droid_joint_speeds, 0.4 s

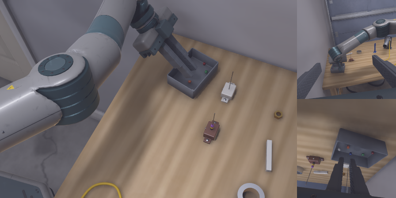R joints 87 0 -109 54 -121 90 -65, 820 -113 62, 38 -56 -74, 83 56 0, 15. L joints 31 35 20 131 -83 86 -8, 518 241 357, 49 -85 -21, -87 -50 2, 128. Torso joints 744. Camera 489 -593 864, 21 48 -85, 88 -48 -6

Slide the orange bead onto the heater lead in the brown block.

[-0.10, 0.02, 0.01, -0.06, 0.01, -0.15, -0.05, 0.88, 0.00, 0.00, 0.01, 0.00, 0.00, 0.00, 0.00, 0.00, 0.000]
